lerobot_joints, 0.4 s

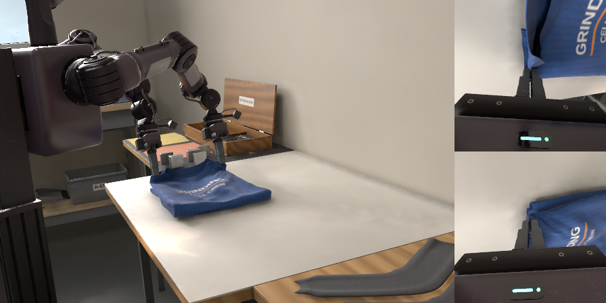R joints 102 -8 -138 53 -75 36 -12, 573 -100 883, -11 -27 -96, -37 -88 29, 3. L joints 109 20 -122 115 -44 12 -18, 361 -13 883, -11 -27 -96, -37 -88 29, 2. Torso joints 711. Base. Camera -617 -1333 1307, 69 69 -22, 70 -71 -8
{"right_j1.pos": 102.3, "right_j2.pos": -7.7, "right_j3.pos": -137.9, "right_j4.pos": 52.5, "right_j5.pos": -74.5, "right_j6.pos": 36.1, "right_j7.pos": -12.2, "right_grip.pos": 3, "left_j1.pos": 109.1, "left_j2.pos": 19.8, "left_j3.pos": -122.1, "left_j4.pos": 115.2, "left_j5.pos": -43.8, "left_j6.pos": 11.6, "left_j7.pos": -18.4, "left_grip.pos": 2, "t1.pos": 711.5, "forward.pos": 0.0, "left.pos": 0.0, "turn_left.pos": 0.0}

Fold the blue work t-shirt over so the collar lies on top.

{"right_j1.pos": 101.1, "right_j2.pos": -9.2, "right_j3.pos": -138.9, "right_j4.pos": 50.5, "right_j5.pos": -74.6, "right_j6.pos": 36.7, "right_j7.pos": -12.6, "right_grip.pos": 4, "left_j1.pos": 108.6, "left_j2.pos": 20.3, "left_j3.pos": -122.6, "left_j4.pos": 115.2, "left_j5.pos": -43.3, "left_j6.pos": 11.0, "left_j7.pos": -19.1, "left_grip.pos": 0, "t1.pos": 711.5, "forward.pos": 0.0, "left.pos": 0.1, "turn_left.pos": 0.0}
